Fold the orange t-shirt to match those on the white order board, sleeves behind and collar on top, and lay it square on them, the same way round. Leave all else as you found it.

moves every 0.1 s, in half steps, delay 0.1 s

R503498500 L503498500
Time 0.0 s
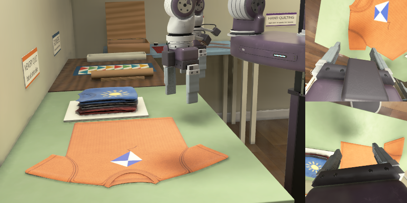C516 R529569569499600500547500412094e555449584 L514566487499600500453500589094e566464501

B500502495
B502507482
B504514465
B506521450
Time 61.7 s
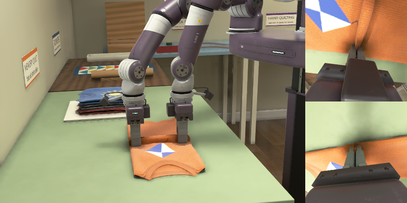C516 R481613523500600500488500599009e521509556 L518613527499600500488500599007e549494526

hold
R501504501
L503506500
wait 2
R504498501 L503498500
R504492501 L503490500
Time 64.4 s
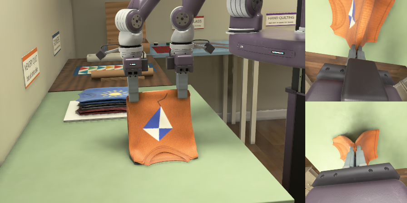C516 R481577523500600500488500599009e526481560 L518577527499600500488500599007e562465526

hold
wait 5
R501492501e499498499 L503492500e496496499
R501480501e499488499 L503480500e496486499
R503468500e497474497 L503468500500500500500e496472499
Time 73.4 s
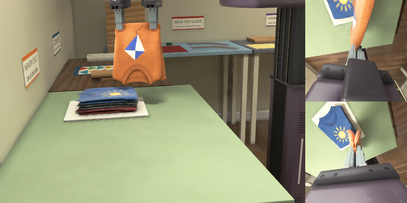C516 R463536649500600500527500596008e518439666 L499535639499600500527500596007e539424621

hold
hold
L503498497500502500500
R503496500500504500500
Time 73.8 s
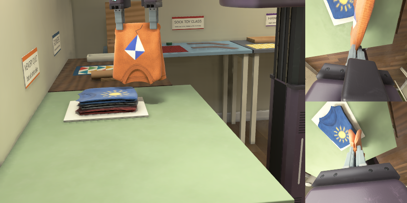C516 R463536649500600500527500596008e518439666 L499535639499600500527500596007e539424621

R503496500500506500500 L501498493500506500500
R503496500500508500500 L500498492500508500500
R503498500501510501500 L499498487500510500500
R503498500501514501500 L498498484500512500500
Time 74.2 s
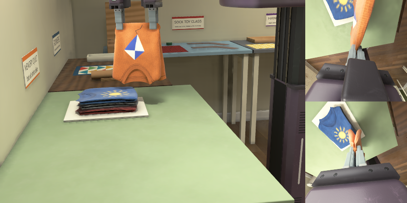C516 R463535649500600500530500595008e519439666 L498535638500600500530500595007e539423620

R504498501500516500500 L496498482500516500500
R504496501499518501500 L496498482500518500500
R504496501500520500500 L496496479500520500500
R504496501500520500500 L494496477500520500500
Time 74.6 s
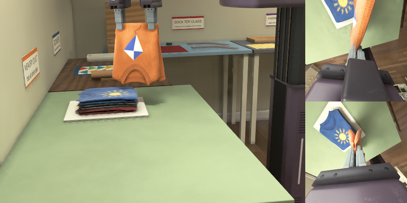C516 R464535649500600500540500592008e519439666 L497535635500600500540500592007e538423618

R506496500500522500500 L493496476500522500500
R507496501500524500500 L491498475500524500500
R508496500500524500500 L490498473499524501500
R508496500501526501500 L490498473497526500500
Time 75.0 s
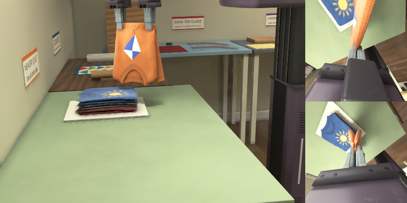C516 R464535650500600500554500584008e519438666 L495535630500600501554499584007e537423615

R508496500501526501500 L489496472500526500500
R510496499500528500500 L487496473500526500500
R510496499500528500500 L486496475500526500500
R511496497500528500500 L486496475500528500500
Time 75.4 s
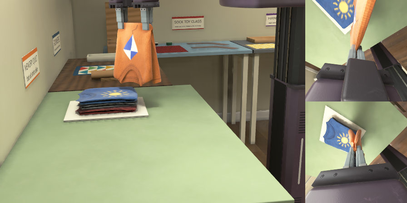C516 R465535650500600500569500572008e520437666 L492535624500600500569500573007e535424612

R511496497500528500500 L486496475500528500500
R513496496500528500500 L486496475499528501500
R513496496500526500500e499492496 L484496476499528501500e496506493
R513496496500526500500e500492497 L484498476500526500500e491512483
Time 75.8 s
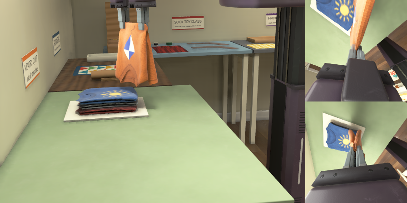C516 R468534649500600500583500555008e521435666 L488534618500600500583500555007e534425609

R510498496500526500500e500496497 L480498478500526503500e490512485
R506496494500526503500 L477496478500524503500e490510485
R501496493499524504500 L474494480500524506500e491508486
R500498492497524506500 L473498482500524508500e491510486
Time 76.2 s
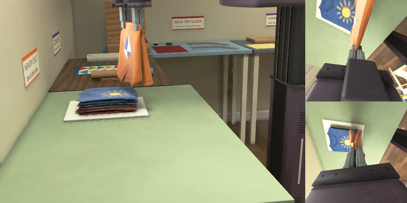C516 R469534647498600500592502539008e521433665 L483534614499600500592501539007e532426606

R497496492496522510500 L469498483500522511500e493510487
R493494493494520511500 L467496485500520511500e493508487
R489496492494518511500 L466496486499518513500e493508490
R484498490494518511500 L465496488499516516500e493508490
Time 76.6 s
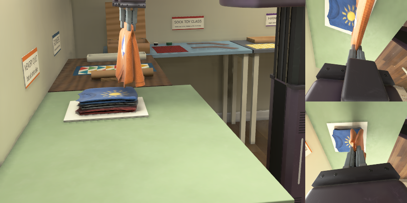C516 R467534646492600497597509524008e522432665 L476534610492600501597508524007e531428603

R483500492494514514500 L465498488499514516500e493510490
R480498492493512516500 L463498489500512517500e494510492
R476496493492510517500 L463498492500510520500e494508492
R473496493493508518500 L465498493499506521500e497506494
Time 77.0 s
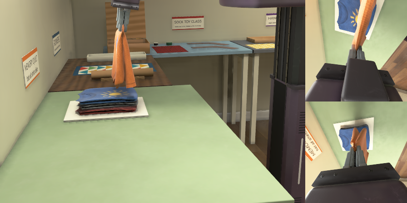C516 R463534644483598494597518515008e523431665 L469534608483598502597517516007e530430601

R469498495493504518500 L463498495499504521500e494508494
R466500495494502520500 L465498496502502521500e494510494
R463500495493502521500 L462498496502500521500e494510494
R463500495492500523500 L462500496502500524500e493512496
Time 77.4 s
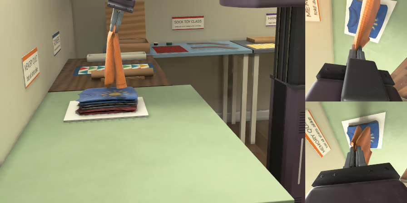C516 R456534642469594490594532510008e522432665 L460534607467594503594532512007e529431600

R462498496492500523500 L462498496500500525500e491514497
R462498496493500524500 L463500497502500524500e491516497
R460500495493502524500 L462500499502500524500e491518497
R460500495493500524500 L462500496500500525500e490520499
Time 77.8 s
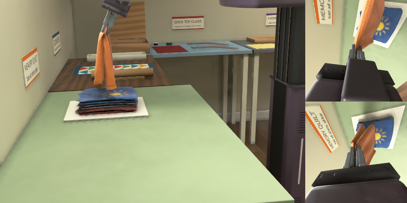C516 R447534641454588485588547508008e521434665 L451534606453588504588547513007e528433600

R463500497493500521500 L465500496500500523500
R467500496494500520500 L466500497502500521500
R467502496496500521500 L466498497502500521500
R465500496496502524500 L465500496500500523500
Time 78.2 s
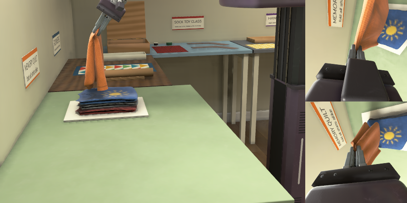C516 R439535640443580481580559506008e519438665 L443535605440580504579559513007e526437599

R463500497497502525500 L463500495499498524500
R462500496499502524500 L463502495497496525500
R462502496500502525500 L463502495495496525500
R463502497502504524500 L466502495493498524500
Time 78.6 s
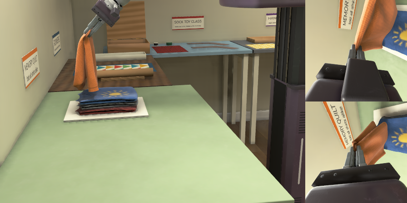C516 R431535639430569481570572504008e517444665 L435535604428569503569572513007e524443599

R467502499502504524500 L466500495493498524500
R469500497502504524500 L469500495493496521500
R469502497502502521500 L470502496493496521500
R469502497502502521500 L470502496493496521500
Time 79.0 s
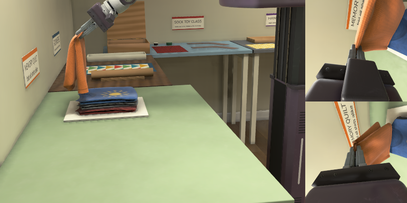C516 R423536638419557483557582503008e515451663 L427536603418557498557582511007e522450600

R472500500502504521500 L473502496493496518500
R476502499503504520500 L475502497493496518500
R479502499503502517500 L477500497494498517500
R480502500502502516500 L482500496494498514500
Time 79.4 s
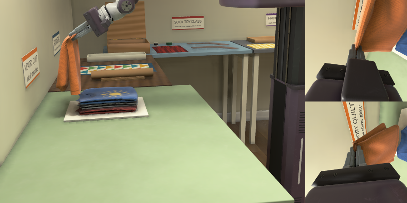C516 R417537638412546486546589503008e514459662 L421537602412546493546589508007e520458601

R483500500502502516500 L483500494494496514500
R486500500501502513500 L486500497496496513500
R489500500501502510500 L489500497496498510500
R490498499501502510500 L491498497497498509500
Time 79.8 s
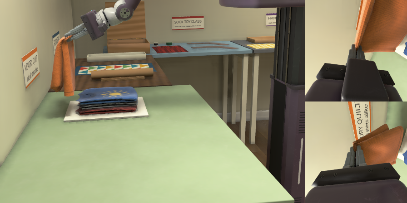C516 R413538638408538488538592504008e514467661 L417538601408538490538592506007e519465602

R494500500501502507500 L494500497497498506500
R497498500500502506500 L497498500497500506500
L500498500
R501496501
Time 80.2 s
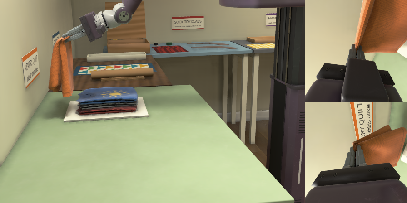C516 R411538637407535489534594504008e514471661 L416538601407535489534594504007e519469602

hold
hold
hold
hold
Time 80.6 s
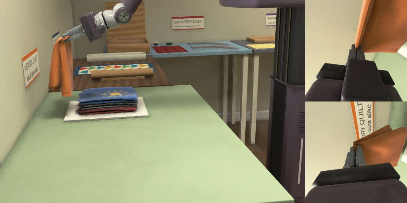C516 R411538637407534489534594504008e514471661 L415538601407534489534594504007e519469602

hold
R504496504
hold
hold
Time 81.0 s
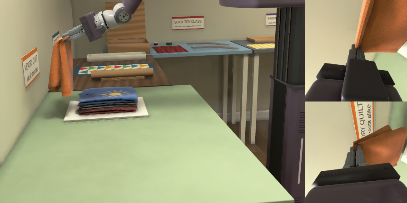C516 R411538638407534489534594504008e514471661 L415538601407534489534594504007e519469602

hold
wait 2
R504496501
hold
R504500501501500501500 L506500500
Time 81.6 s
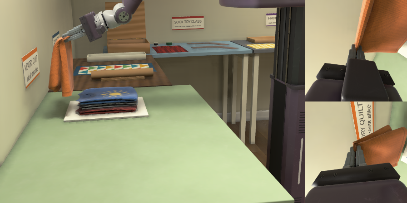C516 R411538638407534489534594504008e514471661 L415538601407534489534594504007e519469602

R506504503 L509504503500498500500
R507508504 L509508503
R510510504 L510510501
R511512503 L511512500
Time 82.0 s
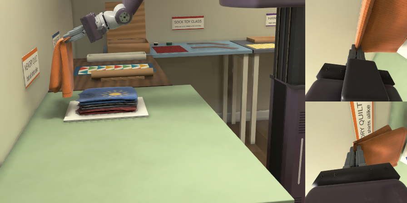C516 R412539638407534489534594504008e514471661 L416539601407535489534594504007e519470603

R513512501500500500500 L513514501500500500500
R514514503 L513516501
R514516503 L516516501500500500500
R517518503501500499500 L517518503
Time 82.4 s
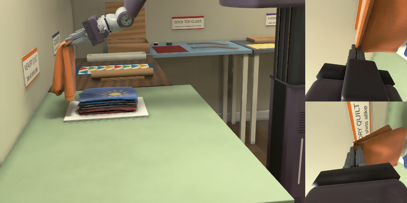C516 R414542638407535489534594504008e514473661 L418543602407535489535594504007e519471603

R518518504 L518518501500500497500
R520520503500500497500 L521520501
R523524503 L523520503
R524522504 L525522503500500497500
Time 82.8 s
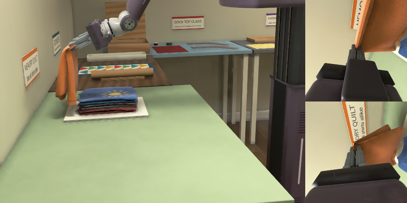C516 R417547638407536489536593505008e514474661 L421547602408536489536593504007e519473603

R527522507501500499500 L525522503
R528522505500500497500 L527522501500500497500
R530524504500500497500 L530526501500500497500
R528522505500500497500 L528522503500500497500
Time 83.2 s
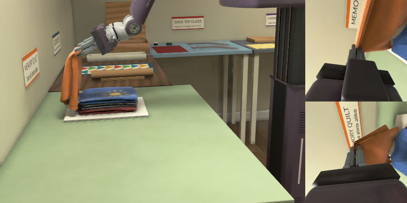C516 R422552639408538489538593505008e515475660 L426552603408538489538592504007e520474604

R528522505501500496500 L530522504
R530520504 L530520504500498497500
R531522505500502497500 L531522503501498496500
R531520505500502497500 L531522503501500496500
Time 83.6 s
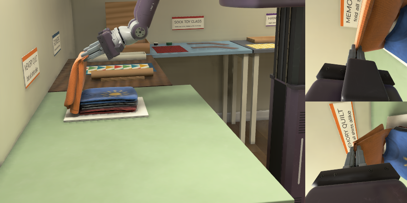C516 R427557640409540489540591505008e515476659 L432557603409540489540591505007e520475605

R531522505501500496500 L531522503500500497500
R530522504501500496500 L531522503500500497500
R530522504 L531520503500500497500
R533522504500500497500 L531520503501500496500
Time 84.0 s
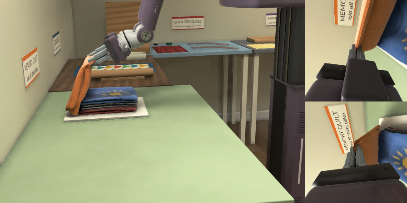C516 R432562641410543489542590505008e516476659 L437562604410543489543590505007e521476606

R531522505501500496500 L530522504500500494500
R530522504501500496500 L530522504
R531524505501500496500 L531522503500500497500
R531522505 L531524503500500497500
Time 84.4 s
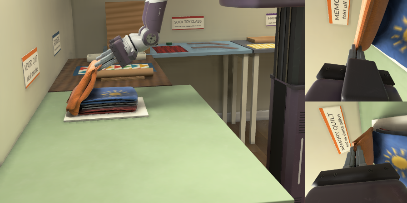C516 R439567641412546490545589506008e517478658 L443567605412546489546589505007e521477607

R527520504500500497500 L528522503500500497500
R527524504501500496500 L528524503501500496500
R528524505501500496500 L530524504500500494500
R530522504501500496500 L530524504
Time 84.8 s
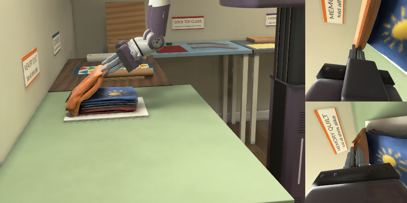C516 R444573642413548490548588506008e518480657 L449573605413548490548588506007e522479607

R530522504 L528524503500498497500
R530524504500500497500 L528522503501498496500
R528524505500500494500 L528522503500500494500
R528524505500500494500 L528524503
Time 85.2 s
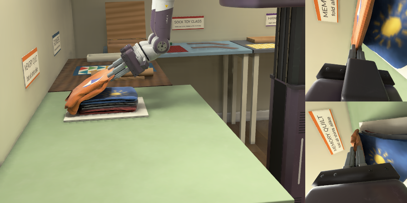C516 R450578643414550490550586507008e519483656 L455578606415551489550586507007e523482609

R528524505501500496500 L531524503501500496500
R530522504501500496500 L531524503501500496500
R528520503 L528520503500500497500
R528522505500500497500 L527520504500500497500
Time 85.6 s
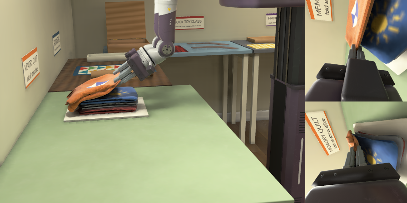C516 R455583643416553490553585507008e520485656 L460583607416553490553585507007e524485610

R527520504500500497500 L527520504500500497500
R524516504500500497500 L525518503500500497500
R523516503 L524516501500500497500
R521514504501500499500 L521514501500500497500
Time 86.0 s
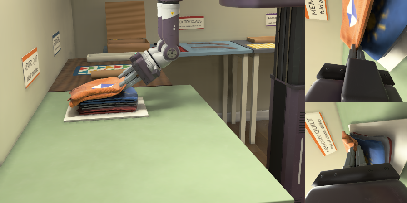C516 R461588644417555490555583507008e521488655 L465588608417555490555583507007e525488611

R521514504 L520512500
R520512503500502497500 L518512501
R517510503 L518510501
R514506503 L516508501500500497500
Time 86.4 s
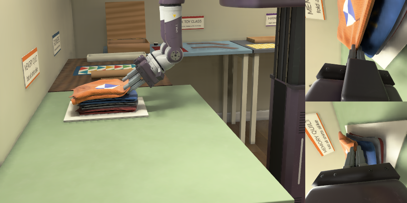C516 R465591645418556490556583507008e522491655 L469591608418556490556583507007e526490611

R514506503 L513506501
R513506501 L511506503
R510504501501500499500 L510504501
R507502501
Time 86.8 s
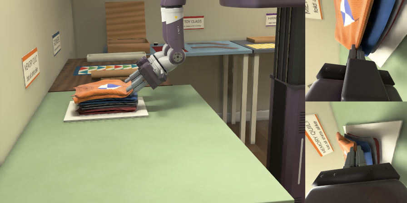C516 R467593645418556491556583506008e523492654 L471593608419557490557582507007e526491612

Re487500499 L504500499
Re487500499
Re489498500
Re489498500
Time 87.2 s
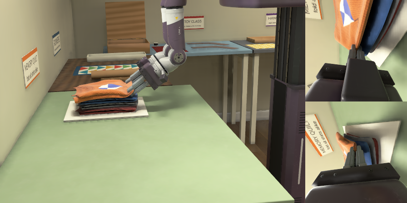C516 R467593645418557491556582507008e523492654 L472593608418557490557582507007e527492612

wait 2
R510498501500498497500 L507496499
R516496501 L513494499
R516496501 L514494500
R513498501 L513496501500498500500
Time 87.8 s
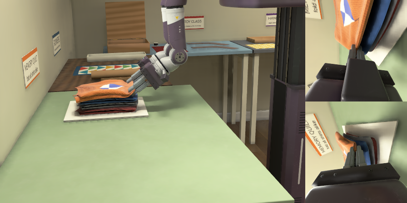C516 R469593645419557490557582507008e523491654 L474593608419557490557582507007e527491612

R510498501 L510498501
R508498500 L507498501
hold
hold
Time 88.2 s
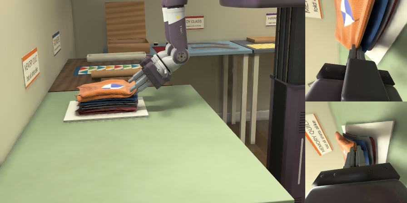C516 R471593645419557490557582507008e523491653 L475593608419557490557582507007e527491613

hold
hold
hold
L501498501
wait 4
R500494500500500500509 L500496500500500500510
R496490499500500500519 L500492500500502500519
R496490499 L499490499
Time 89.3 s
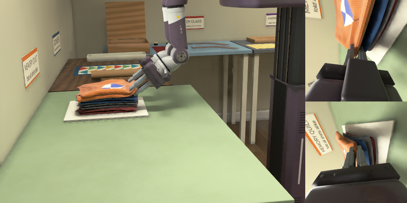C516 R470592645418557490557582507024e523491653 L474592609418557490556582507025e527491613

R497494500 L496492499
R497494500 L497492500
R501496501
R507496501 L507498501
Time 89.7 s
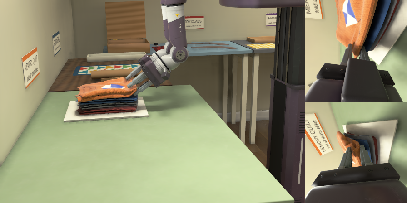C516 R470591645419558490557582507027e523489653 L474591609419557491557582507026e526489613

R513496501 L513498501
R517496503 L517496503
R518496501 L520496503
R520496503 L521498501
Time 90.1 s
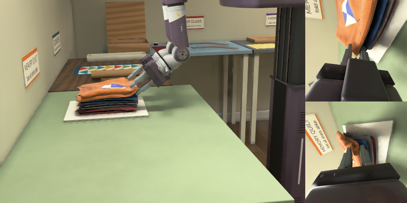C516 R472591645419558490557582507027e523489653 L476591609419557490557582507026e527489613

R523498503 L521498501
R524496504 L523496503
R524494504500500500503 L525492503500500500504
R527490507 L530490501501500499500
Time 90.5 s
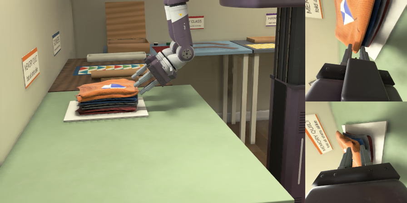C516 R476590646419558490557582507027e524488651 L481590609419557491557582507026e527489615

R530486510500502497509 L533488498500500497508
R530480513501502496500 L530480496500500497500
R524474513501500496509 L527474493500500494509
R516470513500500494500 L517468491500500494500
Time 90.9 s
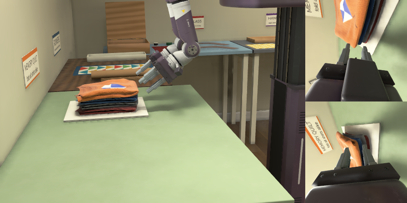C516 R482587648420559491559580507048e525485650 L487587609420559491559581507047e528485616

R506466511500500494509 L510466490500500494509
R501462510501500493500 L504464490501500493500
R500460511501500493509 L501460490501500493509
R499456510501500493500 L501456490501500493500
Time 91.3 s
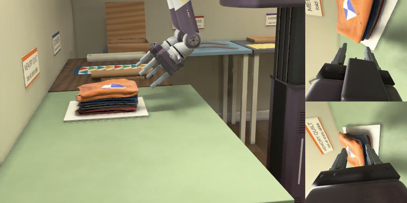C516 R483581650423563491562578507057e523477651 L489581607423563491562578507056e526477614

R499456510501500493507 L503454489500500494508
R499454510500500494500 L501454490500500494500
R500454508500500494505 L500456492500498494505
R499456507501500493500 L499456493501498493500
